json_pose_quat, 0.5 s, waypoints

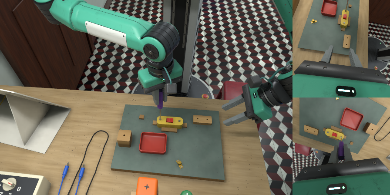R 564 91 158, -1 0 -100, 68 -73 -1, 16. L 519 293 102, 14 -65 -75, -98 -21 0, 48. Camera 993 222 700, -59 -24 -77, -33 94 -4
{"right": {"position": [0.564, 0.091, 0.158], "rotation": [0.002, -0.930, -0.367, 0.004], "gripper": 0.016}, "left": {"position": [0.519, 0.293, 0.102], "rotation": [0.223, 0.728, -0.587, 0.276], "gripper": 0.048}}

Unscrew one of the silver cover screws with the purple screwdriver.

{"right": {"position": [0.563, 0.092, 0.156], "rotation": [0.001, -0.696, -0.718, 0.002], "gripper": 0.000}}
